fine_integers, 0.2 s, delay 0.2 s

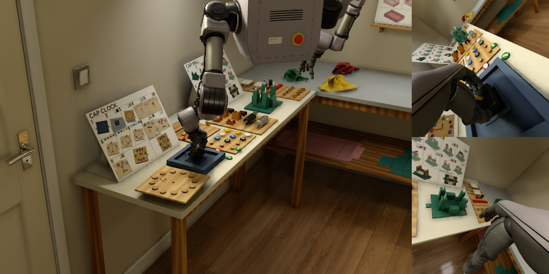R 487 -386 240, 0 0 -100, 100 0 0, 96, tips 15 -12 123, 26 105 124, 5 106 125, -16 106 122, -40 102 103. L 145 269 51, 12 13 -98, -72 70 0, 51, tips 15 -14 124, 23 -80 125, 5 -80 125, -12 -43 55, -28 -39 51. Base. Camera -1766 736 1037, 88 -23 -42, -25 -97 0
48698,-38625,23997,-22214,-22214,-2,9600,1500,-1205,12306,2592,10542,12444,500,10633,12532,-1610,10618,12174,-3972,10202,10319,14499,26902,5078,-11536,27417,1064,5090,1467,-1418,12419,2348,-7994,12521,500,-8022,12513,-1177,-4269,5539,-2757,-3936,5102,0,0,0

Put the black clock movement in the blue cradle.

48686,-38612,23984,-22213,-22215,0,9600,1499,-1201,12307,2592,10539,12445,500,10631,12533,-1610,10615,12175,-3972,10200,10320,14514,26919,4629,-11543,27446,1082,3625,1587,-3154,12139,2255,-7059,12418,500,-7096,12316,-1155,-4189,5597,-2736,-3944,5095,-7,0,1
